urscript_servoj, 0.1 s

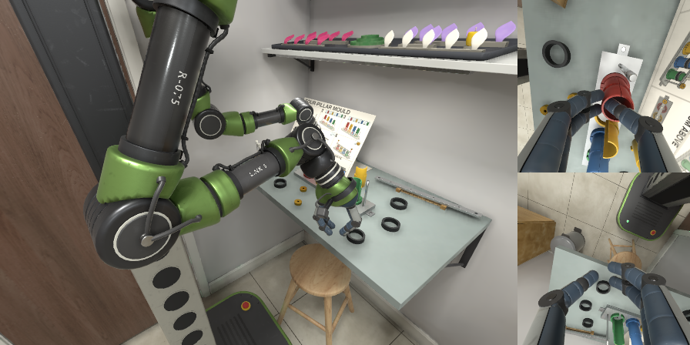R joints -8 -39 133 -41 -77 -104, 271 -270 1037, 10 -3 -99, -46 89 -7, 13, tips 0 -16 146, 12 14 147, -12 14 147. L joints -12 7 86 -12 -59 -158, 548 138 962, -8 -1 -100, 99 11 -8, 0, tips 0 9 145, 12 -8 146, -12 -8 146. Torso joints 842. Base. Camera -102 -568 1484, 42 74 -52, 84 -53 -8
servoj([-0.1438, -0.6832, 2.3207, -0.7152, -1.3356, -1.8112]) # right
rq_move(229) # right
set_thumb([0.000, -0.016, 0.146]) # right
set_index([0.012, 0.014, 0.147]) # right
set_middle([-0.012, 0.014, 0.147]) # right
servoj([-0.2107, 0.1161, 1.4929, -0.2154, -1.0273, -2.7663]) # left
rq_move(255) # left
set_thumb([0.000, 0.009, 0.145]) # left
set_index([0.012, -0.008, 0.146]) # left
set_middle([-0.012, -0.008, 0.146]) # left
set_torso([0.842])
set_base([0.000, 0.000, 0.0000])

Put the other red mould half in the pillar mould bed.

set_index([0.012, 0.014, 0.146]) # right
set_middle([-0.012, 0.014, 0.146]) # right
rq_move(235) # left
set_thumb([0.000, 0.016, 0.145]) # left
set_index([0.012, -0.014, 0.146]) # left
set_middle([-0.012, -0.014, 0.146]) # left
set_base([0.000, 0.000, 0.0001])
